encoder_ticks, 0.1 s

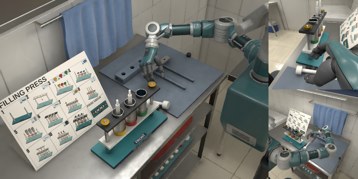R joints 80 36 -86 73 141 -86 -45, 480 -46 133, -63 13 -76, 3 99 14, 50, tips 15 15 124, 24 79 126, 6 80 125, -10 40 66, -21 39 60. Torso joints 635. Base. Camera -121 808 1036, 48 -55 -68, -76 -65 -1
2958,2457,1067,2883,3655,1073,1538,50,15,15,124,24,79,126,6,80,125,-10,40,66,-21,39,60,635,0,0,2048

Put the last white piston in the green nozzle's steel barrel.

2932,2383,1038,2808,3663,996,1471,50,15,15,124,24,80,125,6,80,125,-11,40,66,-21,39,60,637,0,0,2048
